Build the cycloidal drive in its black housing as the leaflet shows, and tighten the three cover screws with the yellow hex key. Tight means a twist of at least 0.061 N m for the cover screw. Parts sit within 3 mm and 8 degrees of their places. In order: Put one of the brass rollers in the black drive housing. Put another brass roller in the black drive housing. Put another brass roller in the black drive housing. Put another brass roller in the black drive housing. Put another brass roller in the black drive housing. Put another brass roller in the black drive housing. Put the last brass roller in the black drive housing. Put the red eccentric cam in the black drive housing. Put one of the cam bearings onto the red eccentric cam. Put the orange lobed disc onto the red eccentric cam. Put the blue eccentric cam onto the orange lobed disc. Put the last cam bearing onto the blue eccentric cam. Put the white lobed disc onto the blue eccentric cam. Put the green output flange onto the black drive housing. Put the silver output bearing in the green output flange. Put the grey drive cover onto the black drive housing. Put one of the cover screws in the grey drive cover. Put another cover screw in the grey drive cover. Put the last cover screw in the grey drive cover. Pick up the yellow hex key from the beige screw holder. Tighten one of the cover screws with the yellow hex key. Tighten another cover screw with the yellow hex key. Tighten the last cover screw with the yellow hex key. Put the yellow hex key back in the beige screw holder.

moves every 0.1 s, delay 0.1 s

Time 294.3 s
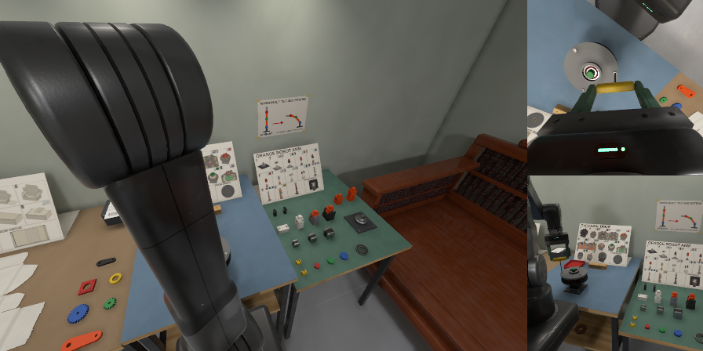C536 R441638342500600500443500418071e472512287

hold
hold
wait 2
R500500500500490500500
R500499500500481500500
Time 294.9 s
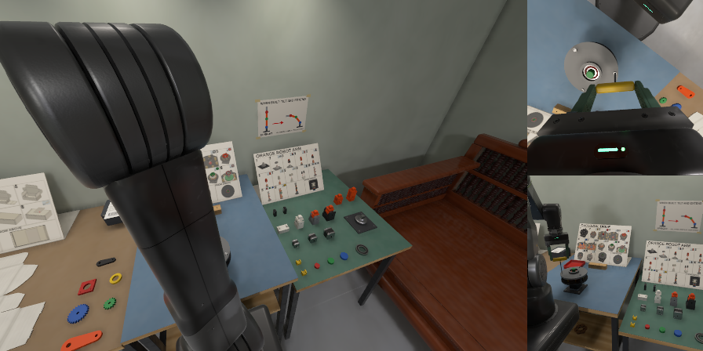C536 R441638342500600500444500417071e472512287

R500494500500486500500
R502488500500491500500
R508485502500475500500
R516486505500455500500
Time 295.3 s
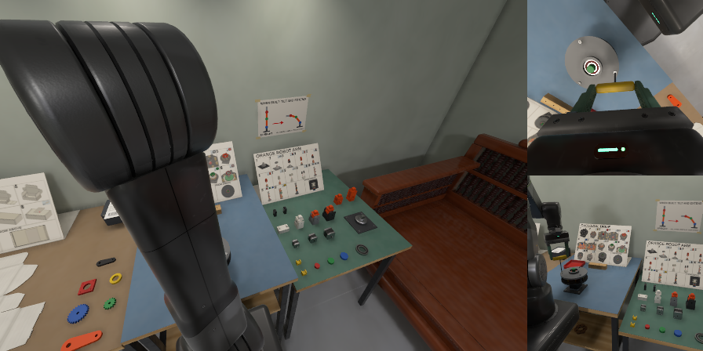C536 R441636342500600500462500408071e474512286

R527491509500447500500
R535495513500448500500
R539498514501448500500
R539500514501448499500
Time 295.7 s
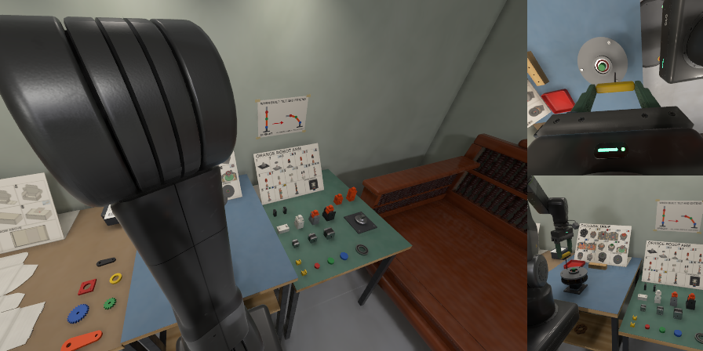C536 R452631346499600500532500405071e478511282

R533501511501446499500
R523502508500443499500
R513502505500455499500
R506501502501478499500
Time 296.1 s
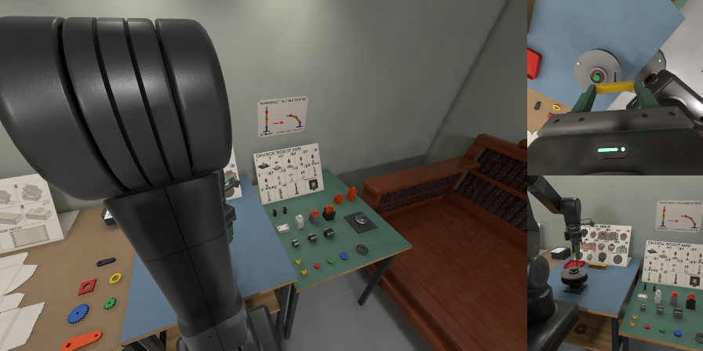C536 R466632351499600500591501458071e478511283

hold
hold
hold
R499505500
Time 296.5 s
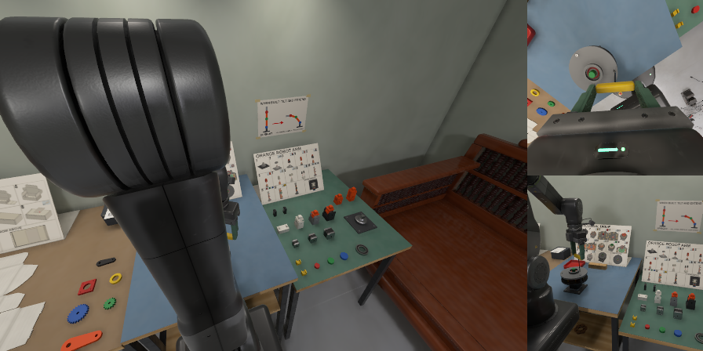C536 R467632351500600501597500476071e478512283

R499509500
R499509500
R500507500
R500505500
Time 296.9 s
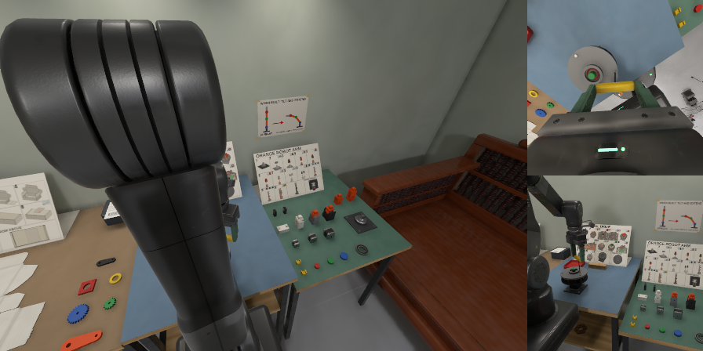C536 R467635351500600500597500476071e477512285

R500503499
R500502499
R500502500
R500502500
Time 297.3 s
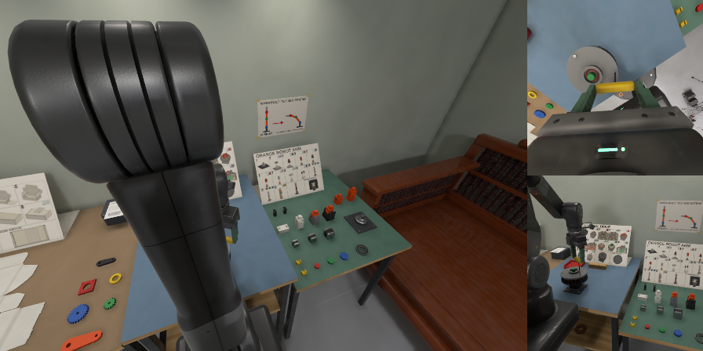C536 R467636351500600501597500476071e476512287

R500502500499501500500
R500501500499507500500
R500501499500514500500
R500501499500517500500
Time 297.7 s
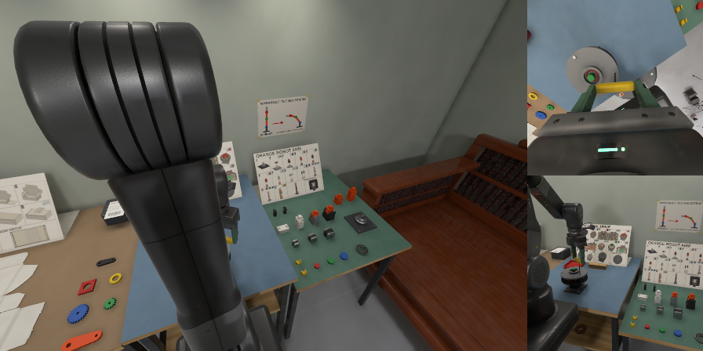C536 R467637351500600500596500472071e476512288

R500501499500518501500
R500501499499518501500
R500501499499520500500
R500501499499532500500
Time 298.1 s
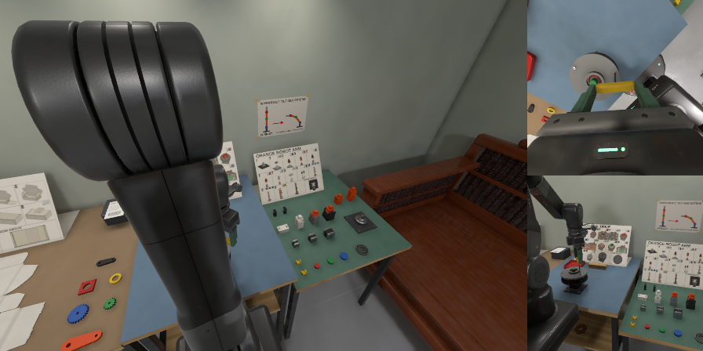C536 R467637351500600501586501448071e476512287

R500501499500546500500
R500501499500552500500
R500501499499553500500
R500501499499553501500
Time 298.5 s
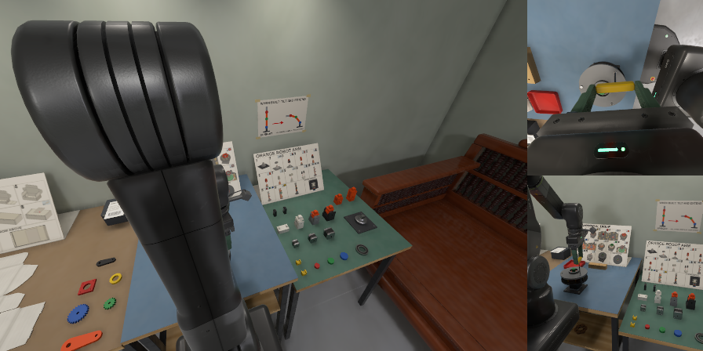C536 R467637351500600501541501409071e476512287

R500500499499554500500
R500500499499554500500
R500500499500553500500
R500500499500553500500
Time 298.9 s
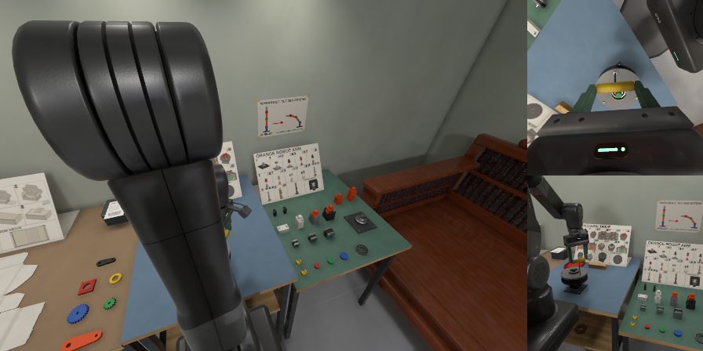C536 R467637351500600500463500407071e476512287

R500500499499553500500
R500500500499552501500
R500500500500552501500
R499500500500553500500
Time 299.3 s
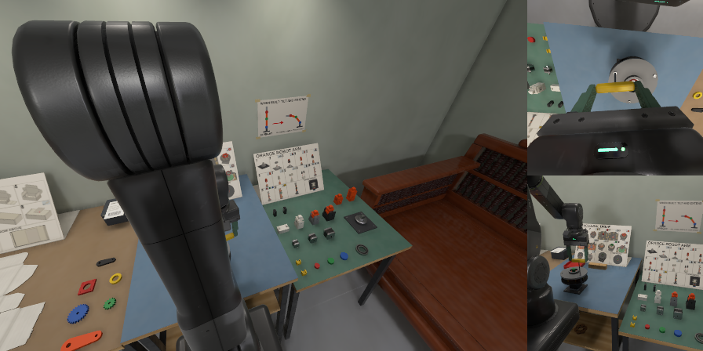C536 R467637351500600500408500461071e476512287

R499500500500553500500
R500500500500553501500
R500500500500553501500
R500500500500553500500
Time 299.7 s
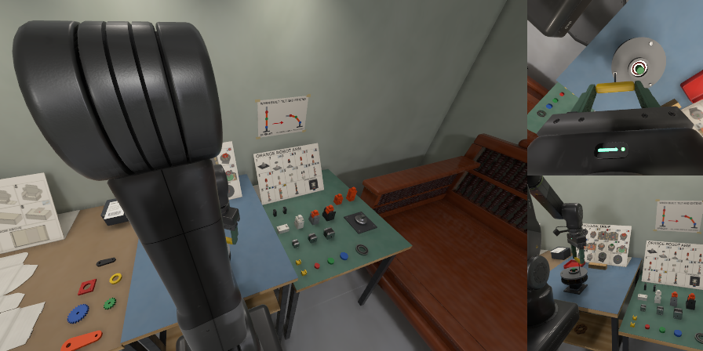C536 R467637351500600500407500538071e476512287

R500500500500552500500
R500500500500552500500
R500500500500553500500
R501500500500553500500
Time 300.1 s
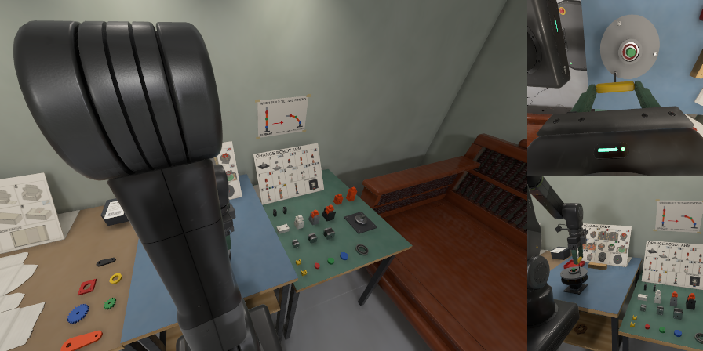C536 R467637351500600500462500592071e476512288

R501500500500550500500
R501500500500538500500
R500500500500525500500
R500500500500519500500
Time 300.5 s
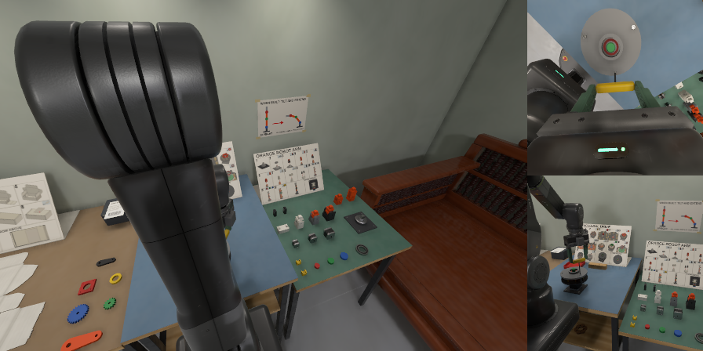C536 R467637351499600500531500595071e476512288

R500500500500517499500
R501500500500517499500
R501500500500516500500
R501500500500510500500
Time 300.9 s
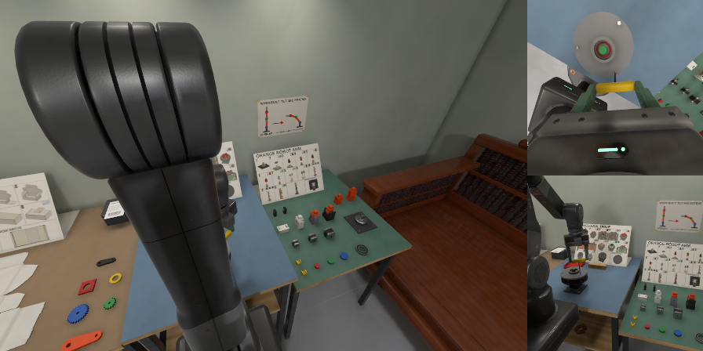C536 R467637351500600500555500583071e476512288

hold
hold
R500497500500477499500
R500495499501455499500
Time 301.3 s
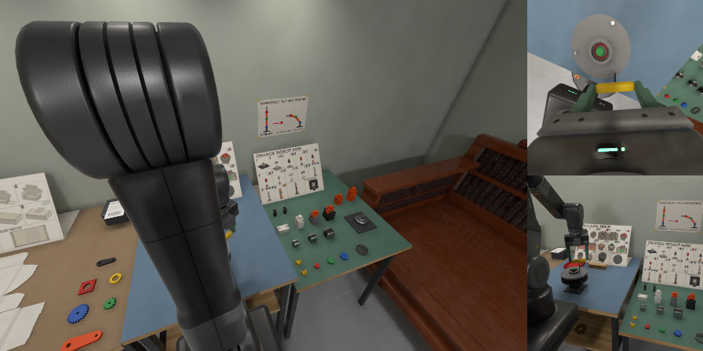C536 R467637351499600500563501578071e476512288

R500496499501446500500
R500498499500446500500
R500500500499446500500
R500500500500446500500
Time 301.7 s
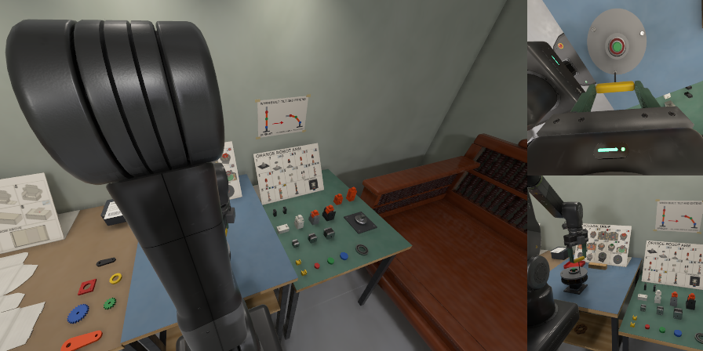C536 R467636351500600501494499600071e477512286

R500500500500446500500
R500500499500446500500
R499500500500446500500
R500500500500445500500
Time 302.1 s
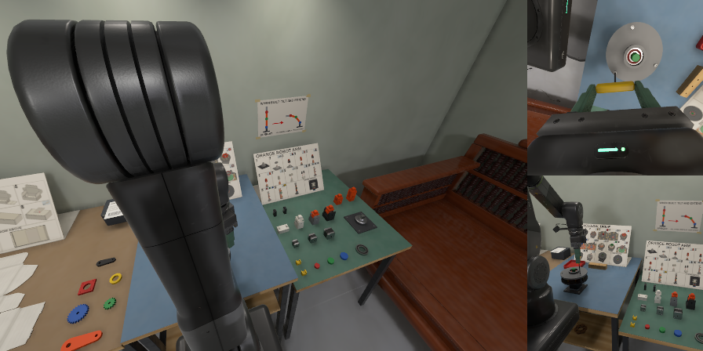C536 R467636351500600500423500564071e477512286

R500499499500445500500
R500499499500446500500
R500500500500446499500
R500500500500445499500
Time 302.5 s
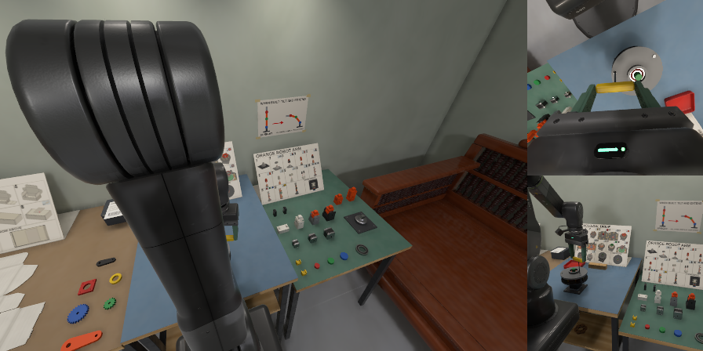C536 R467636351499600500401499488071e477512286

R500500500500445500500
R500500499500446500500
R500500500500446500500
R500499500500445500500
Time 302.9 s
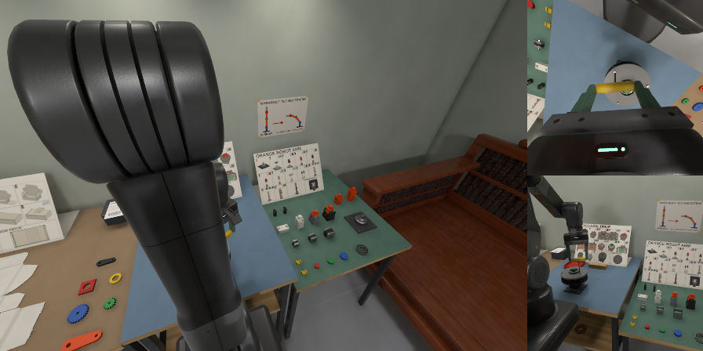C536 R467636351500600500441500419071e476512287

R501499500500445500500
R501500500500446500500
R500500500500446500500
R500500500501445500500
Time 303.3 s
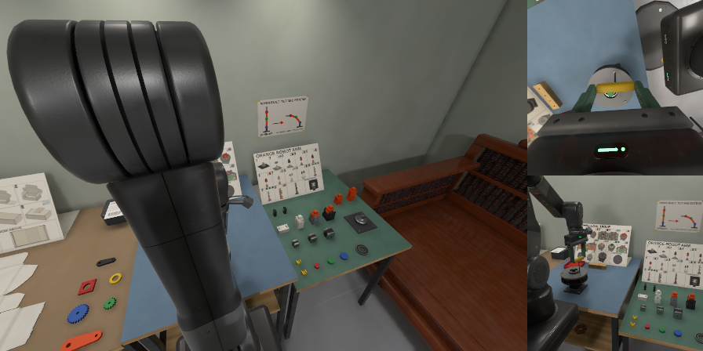C536 R467636351500600500519500402071e477512287

R500500500501445500500
R500500500500446500500
R500499500500446500500
R500499500500449500500
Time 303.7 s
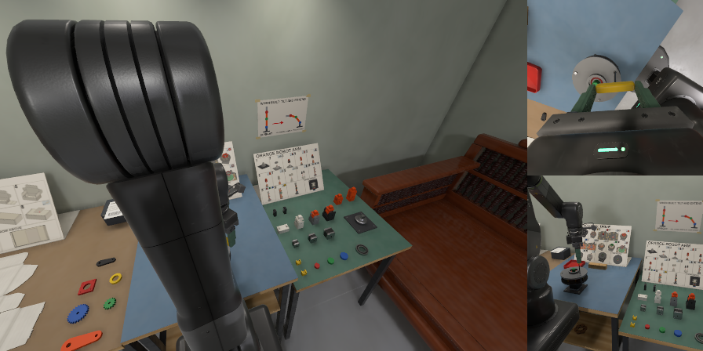C536 R467636351500600500585500447071e477512287

R500500500500468500500
hold
R500500500500498500500
hold
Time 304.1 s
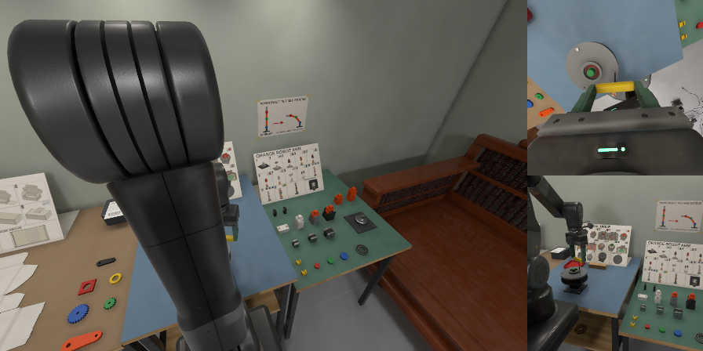C536 R467636351500600500600500492071e477512287

hold
hold
R500501499
R501503499
R501505500500504500500
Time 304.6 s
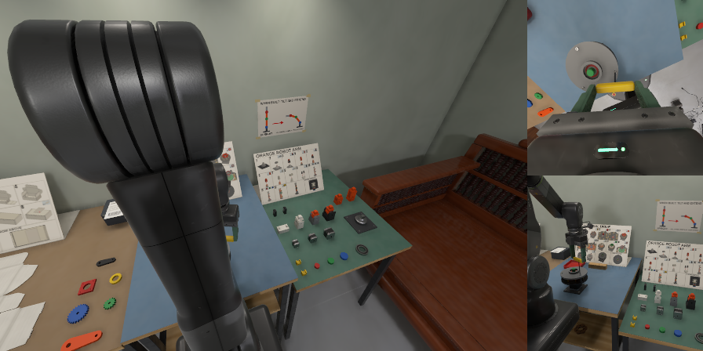C536 R467636351500600500600500493071e477512287

R500504500500523500500
R500501499499543500500
R500501499499552500500
R500501499499554500500
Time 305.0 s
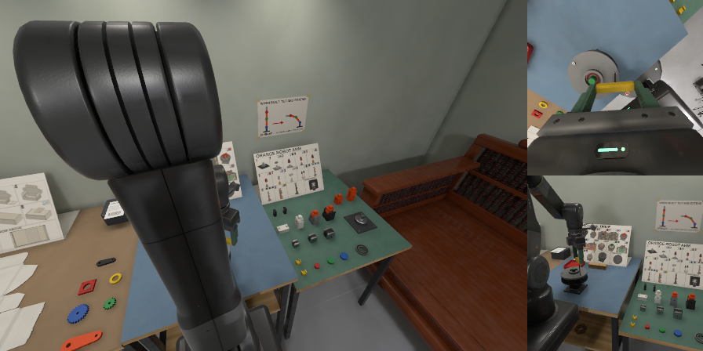C536 R467637351500600501588501452071e476512288

R500501499500555500500
R500501499500555500500
R500501499499555500500
R500500499499555500500
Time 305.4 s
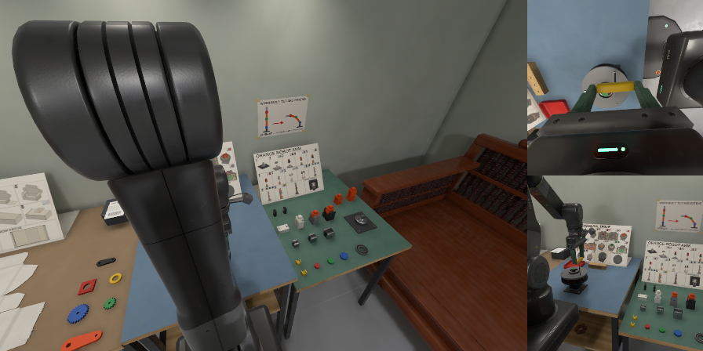C536 R467637351500600501525501403071e476512287

R500500499499555500500
R500500499500552500500
R500500499500539500500
R500500499499525500500
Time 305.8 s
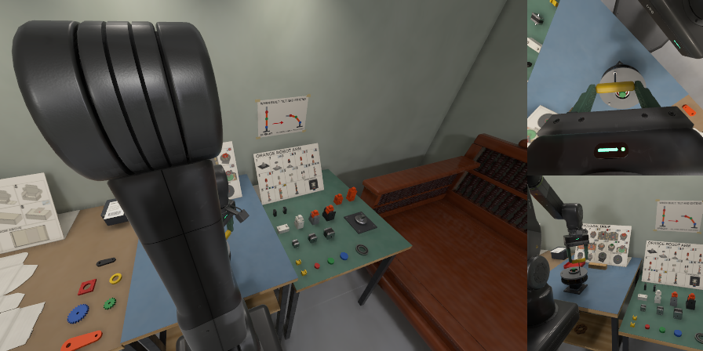C536 R467637351500600501450501414071e476512287

R500500500499519501500
R500500499500518500500
R500500499500518500500
R500500500500521500500
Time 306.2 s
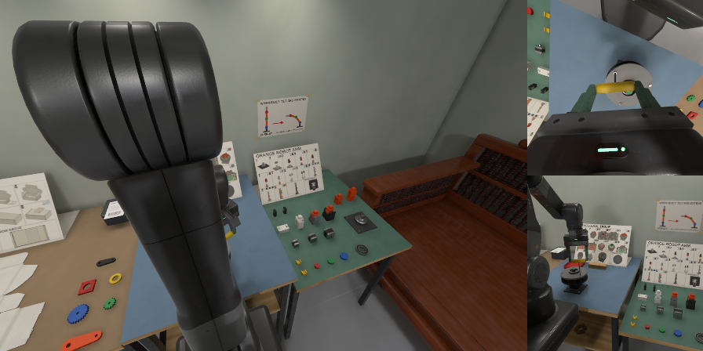C536 R467637351500600501426501432071e476512287

R500500500499533500500
R500500500499546500500
R500500500500553500500
R500500500500555500500
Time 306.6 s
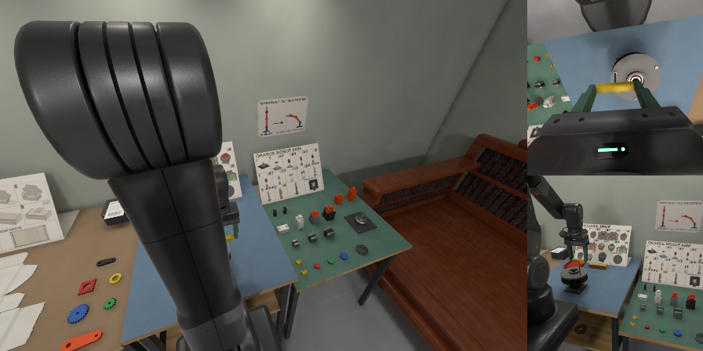C536 R467637351500600500402500482071e476512288

R500500500500555500500
R500500500500554500500
R500500500500554500500
R500500500500554500500
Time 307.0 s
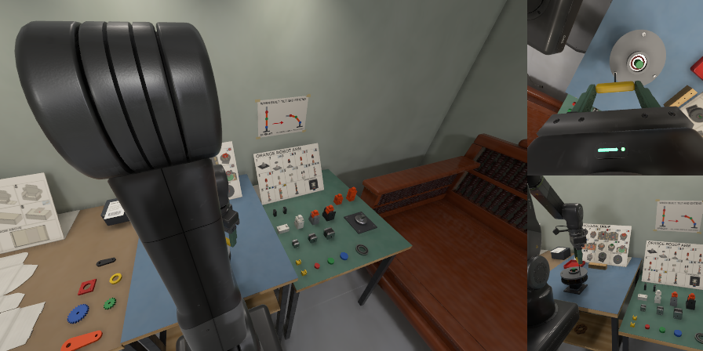C536 R467637351500600500419500559071e476512288

R500500500500555500500
R500500500500555500500
R501500500500554500500
R501500500500554500500
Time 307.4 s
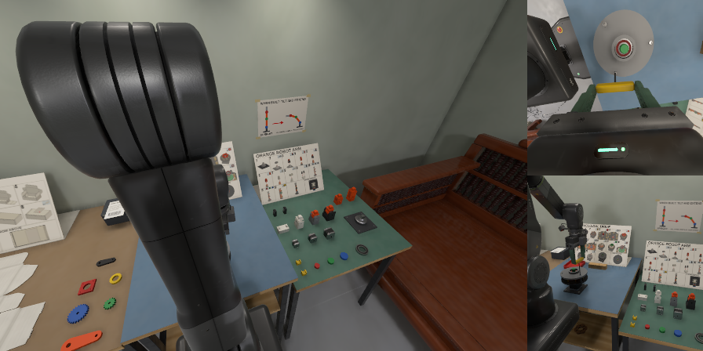C536 R467637351500600500488500599071e476512288

R501500500500555500500
R500500500500551499500
R500500499500531499500
R501500499500511500500
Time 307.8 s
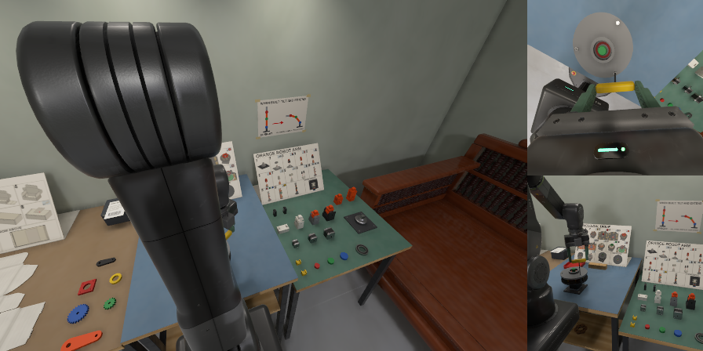C536 R467637351500600500560500580071e476512288

R501500499500502500500
hold
hold
R500497500500477499500
